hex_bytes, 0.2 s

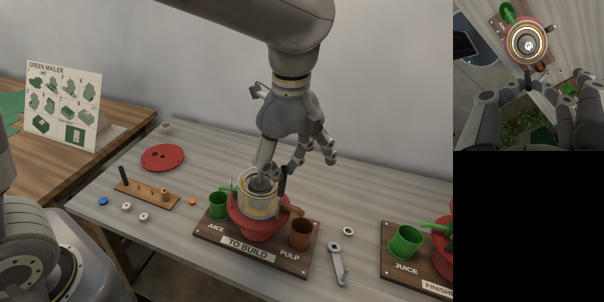R 107 365 407, 5 100 3, 86 -6 50, 9, tips 0 -18 175, 30 95 176, 0 15 177, -30 98 175. Base. Camera 658, -2 61 79, 100 3 0

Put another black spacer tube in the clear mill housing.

8017FF815800800800FFF800800800800800800800800800800800800800800800
